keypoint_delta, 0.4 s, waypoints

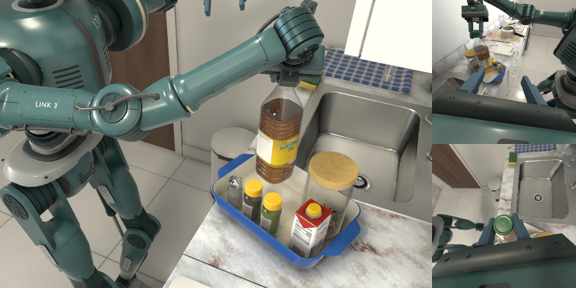R 146 407 716, 9 74 66, 99 0 -14, 36. L 26 373 1004, -4 40 -92, -96 24 15, 78. Camera 746, 1 63 78, 100 -1 0

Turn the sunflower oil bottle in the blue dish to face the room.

R470493508601498483525498478 L499500500502501500501499500
